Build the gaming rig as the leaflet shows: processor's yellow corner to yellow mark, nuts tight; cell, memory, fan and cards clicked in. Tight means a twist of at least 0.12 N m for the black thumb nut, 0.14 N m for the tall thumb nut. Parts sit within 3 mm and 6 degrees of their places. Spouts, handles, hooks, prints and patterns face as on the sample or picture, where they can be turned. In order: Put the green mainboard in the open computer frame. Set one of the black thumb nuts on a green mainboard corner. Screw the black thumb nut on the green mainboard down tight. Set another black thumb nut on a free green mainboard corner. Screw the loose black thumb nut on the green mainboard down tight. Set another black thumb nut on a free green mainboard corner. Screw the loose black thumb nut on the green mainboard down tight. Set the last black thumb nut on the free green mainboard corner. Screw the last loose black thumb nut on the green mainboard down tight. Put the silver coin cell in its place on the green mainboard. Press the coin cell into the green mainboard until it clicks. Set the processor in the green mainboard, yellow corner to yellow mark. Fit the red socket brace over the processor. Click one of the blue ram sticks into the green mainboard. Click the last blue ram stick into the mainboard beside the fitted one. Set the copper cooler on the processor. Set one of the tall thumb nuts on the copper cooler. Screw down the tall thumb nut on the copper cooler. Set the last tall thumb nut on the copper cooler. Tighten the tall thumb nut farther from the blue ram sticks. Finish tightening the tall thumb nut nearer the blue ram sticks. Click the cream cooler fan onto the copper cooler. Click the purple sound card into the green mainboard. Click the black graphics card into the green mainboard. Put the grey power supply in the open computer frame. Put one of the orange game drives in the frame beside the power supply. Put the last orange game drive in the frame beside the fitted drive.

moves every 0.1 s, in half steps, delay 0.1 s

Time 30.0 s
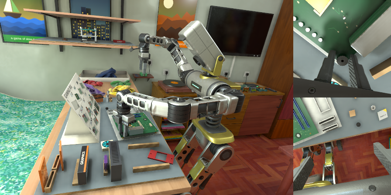C522 R496562542500600500476500597110e548517591 L479626441500600500590500457025e536564398

L500500500500378500500
L500500500500386500500
L502500499500428500500
L500500500500474500500
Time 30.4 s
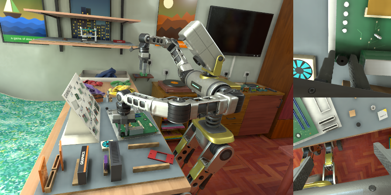C522 R496562542500600500476500597110e548517591 L479626441499600500592501538025e536564398

L500500500
hold
L500500500500500500475
hold
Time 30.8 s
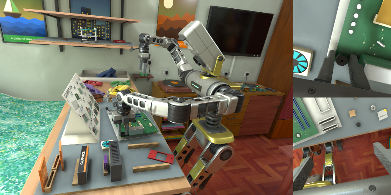C522 R496562542500600500476500597110e548517591 L479626441499600500590501543025e536564398

hold
hold
L500500500500508500500
L500500500500550500500
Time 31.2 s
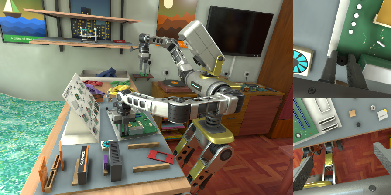C522 R496562542500600500476500597110e548517591 L479626441499600500591501542018e536564398

L500500500500594500500
L500500500500616500500
L500500500499622498500e499494503
L500500500499622498500
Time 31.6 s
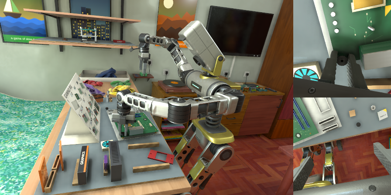C522 R496562542500600500476500597110e548517591 L479626441499600500597501476018e536564398

L500500500500622500500
L500500500500622500500
L500500500500622500500
L500500500500622500500
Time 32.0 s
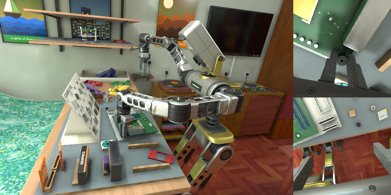C522 R496562542500600500476500597110e548517591 L479626441500600500542500409018e536564398

L498500501500622500500
L498500501500622500500
L498500501500622500500
L498500501500622500500
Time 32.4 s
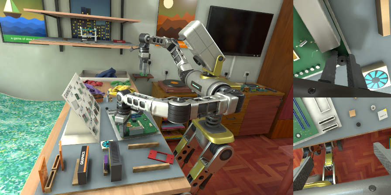C522 R496562542500600500476500597110e548517591 L479626441500600500455500411018e536565398

L498500501500620500500
L498500501500620500500
L499500503501622502500
L499500503501622502500
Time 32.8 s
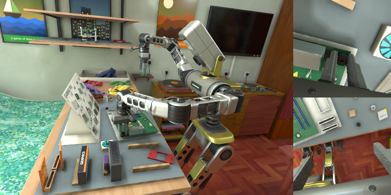C522 R496562542500600500476500597110e548517591 L479626441500600500402500479018e536565398

L501500502500622500500
L501500502500622500500
L501500502500622500500
L501500502500622500500
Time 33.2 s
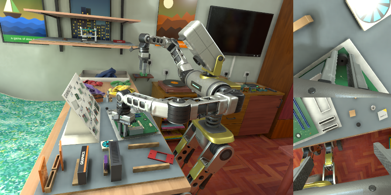C522 R496562542500600500476500597110e548517591 L479626441500600500423500563018e536565398

L501500502500622500500
L501500502500622500500
L501500502500614500510
L501500502500572500507
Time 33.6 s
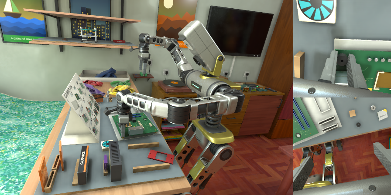C522 R496562542500600500476500597110e548517591 L479626441500600500501500600021e536565398

L500500500500520500500
L499500498500456500500
L499500498500404500500
L499500498500382500500e500492500
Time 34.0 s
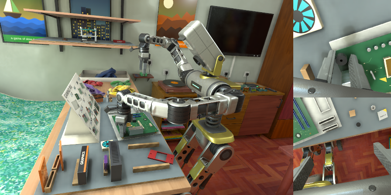C522 R496562542500600500476500597110e548517591 L479626441500600500499500600025e536565398

L500500500500378500500
L500500500500378500500
L502502499500378500500
L500500500500378500500
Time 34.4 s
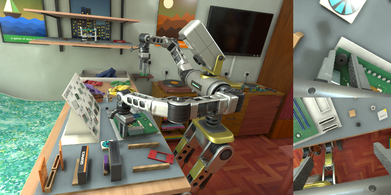C522 R496562542500600500476500597110e548516591 L479626441500600500421500561025e536564398

L500500500500378500500
L500500500500378500500
L500500500500378500500
L500500500501378502500
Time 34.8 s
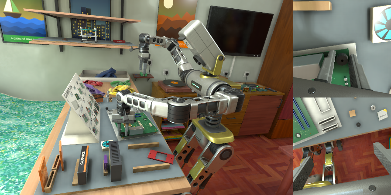C522 R496562542500600500476500597110e548516591 L479626441500600500403500476025e536565399

L500500500501378502500
L500500500500380500500
L500500500500380500500
L500500500500378500500e498490501
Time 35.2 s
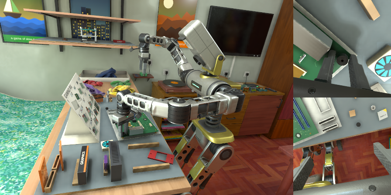C522 R496562542500600500476500597110e548516591 L479626441500600500457500410025e536565398

L500500500500378500500
L500498500500378500500
L500498500500378500500
L500500500500378500500
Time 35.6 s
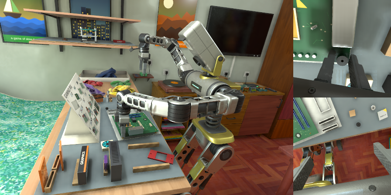C522 R496562542500600500476500597110e548517591 L479626441500600500544500410025e536564398

L500500500500378500500
L500500500500378500500
L500500500500378500500
L500500500500378500500
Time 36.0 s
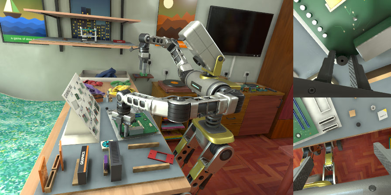C522 R496562542500600500476500597110e548517591 L479626441500600500598500479025e536563398

L500500500500388500500
L500500500500428500500
hold
hold
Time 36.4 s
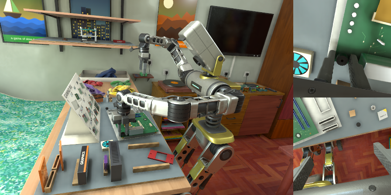C522 R496562542500600500476500597110e548517591 L479626441500600499590500543025e536563399

hold
L500500500500500500475
hold
hold
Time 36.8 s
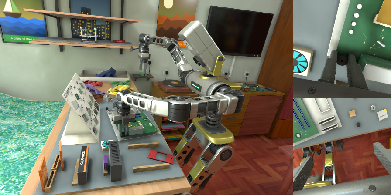C522 R496562542500600500476500597110e548517591 L479626441500600499590500543018e536563399

hold
L500500500500528500500
L500500500500574500500
L500500500500608500500
L500500500500620500500
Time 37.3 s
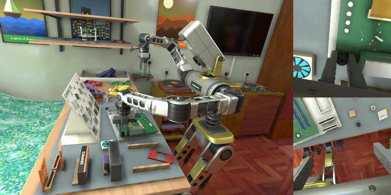C522 R496562542500600500476500597110e548517591 L479626441500600499600500509018e536564398

L500500500500622500500
L500500500500622500500
L500500500500622500500
L500500500500622500500
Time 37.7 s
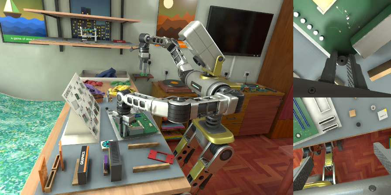C522 R496562542500600500476500597110e548517591 L479626441500600500569500428018e536564398

L500500500500622500500
L500500500500622500500
L500500500500620500500
L500500500500620500500
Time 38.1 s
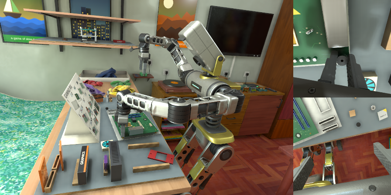C522 R496562542500600500476500597110e548517591 L479626441500600500487500401018e537565398

L500500500500622500500
L500500500500622500500
L500500500500622500500
L500500500500622500500
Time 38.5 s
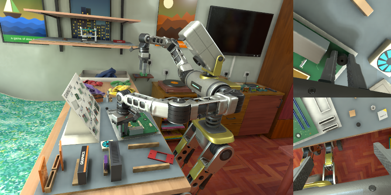C522 R496562542500600500476500597110e548517591 L479626441500600500414500448018e537565398

L500500500500622500500
L501500502500622500500
L501500502500622500500
L501500502500622500500
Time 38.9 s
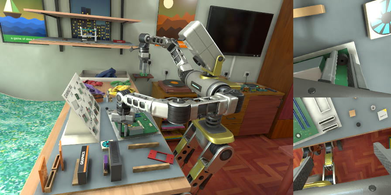C522 R496562542500600500476500597110e548517591 L479626441500600500406500535018e536565398

L500500500500622500500
L500500500501622502500
L500500500501622502500e501496497
L501500502500622500500
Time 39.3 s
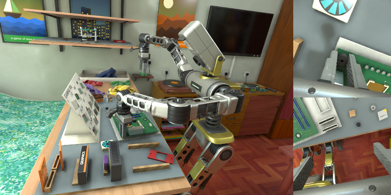C522 R496562542500600500476500597110e548517591 L479626441500600500469500595018e536565398

L501500502500594500510
L500500500500546500507
L500500500500514500500
hold
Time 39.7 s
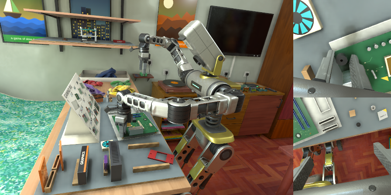C522 R496562542500600500476500597110e548516591 L479626441500600500522500597028e536565398

L500500500500472500500
L500500500500424500500
L500500500500390500500
L500500500500380500500
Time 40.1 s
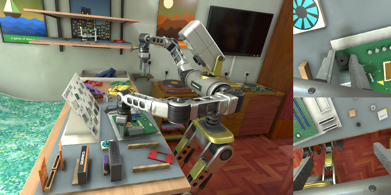C522 R496562542500600500476500597110e548516591 L479626441500600500487500599025e536565398

L500500500500378500500
L500500500500378500500
L500500500500378500500
L500500500500380500500e500494500
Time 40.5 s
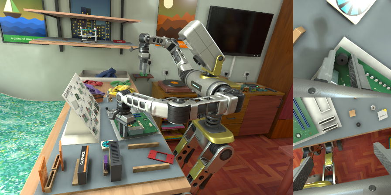C522 R496562542500600500476500597110e548516591 L479626441500600500415500552025e536565398

L500500500500380500500
L500500500500378500500
L500500500500378500500
L500500500500378500500
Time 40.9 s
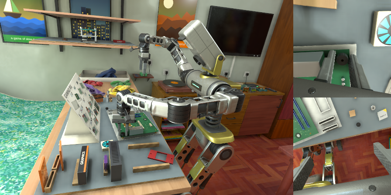C522 R496562542500600500476500597110e548516591 L479626441500600500406500466025e536565398

L500500500500378500500
L500500500500378500500
L499500498500378500500
L500500500500378500500
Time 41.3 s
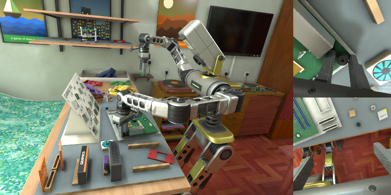C522 R496562542500600500476500597110e548516591 L479626441500600500468500405025e536565398

L500500500500378500500
L500500500500380500500e498494501
L500500500500380500500
L500498500500378500500
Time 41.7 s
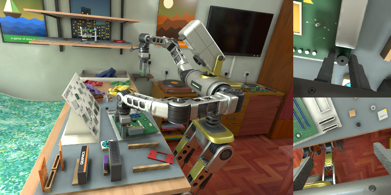C522 R496562542500600500476500597110e548517591 L479626441500600500554500416025e536564398

L500500500500378500500
L500500500500378500500
L500500500499378498500
L500500500499378498500
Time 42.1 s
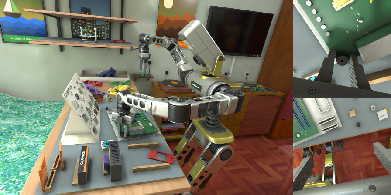C522 R496562542500600500476500597110e548517591 L479626441499600500599501490025e536564398

L500500500500406500500
L500500500500452500500
hold
hold
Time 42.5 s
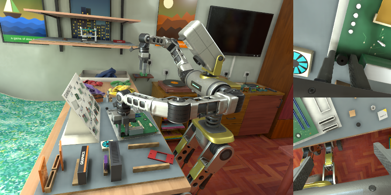C522 R496562542500600500476500597110e548517591 L479626441500600500590500543025e536564399

hold
L500500500500502500475
hold
hold
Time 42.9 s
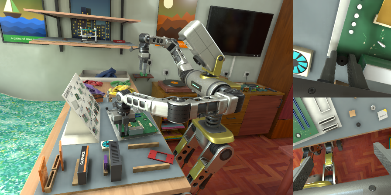C522 R496562542500600500476500597110e548517591 L479626441500600500590500543018e536564399

hold
L500500500500526500500
L500500500500574500500
L500500500500608500500
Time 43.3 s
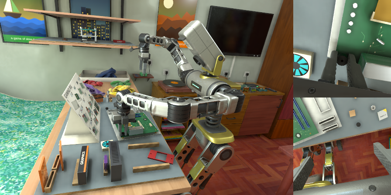C522 R496562542500600500476500597110e548517591 L479626441500600500598500519018e536564399

L500500500500620500500
L500500500500622500500
L500500500500622500500
L500500500500622500500
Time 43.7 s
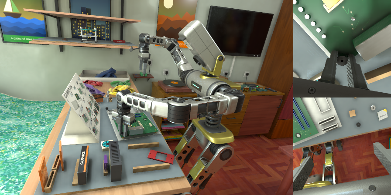C522 R496562542500600500476500597110e548517591 L479626441500600500577500436018e536565398

L500500500500622500500
L500500500500620500500
L498500501500620500500
L498500501500622500500
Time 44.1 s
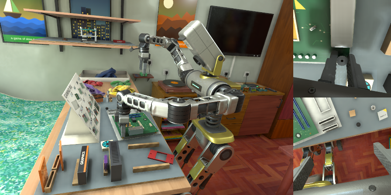C522 R496562542500600500476500597110e548517591 L479626441500600500499500400018e536565398

L498500501500622500500
L498500501500622500500
L498500501500622500500
L498500501500622500500
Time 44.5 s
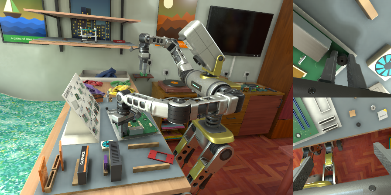C522 R496562542500600500476500597110e548517591 L479626441500600500421499439018e536565398

L499500503500622500500
L499500503500622500500
L501500502500622500500
L501500502499622498500
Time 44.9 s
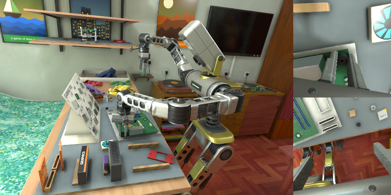C522 R496562542500600500476500597110e548517591 L479626441499600500403499524018e537565398

L501500502499622498500
L501500502499622498500
L501500502499622498500
L501500502499622498500
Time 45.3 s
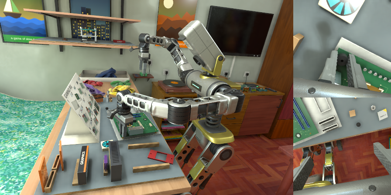C522 R496562542500600500476500597110e548517591 L479626441499600500458500591018e537565398

L501500502500622500500
L501500502500596500510
L501500502500548500507
hold
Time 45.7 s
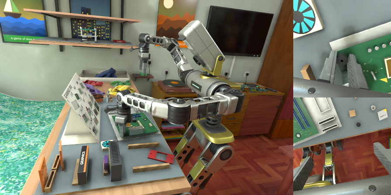C522 R496562542500600500476500597110e548517591 L479626442500600500522500597025e536565398

L499500498
L499500498500474500500
L499500498500428500500e498490501
L500500500500396500500
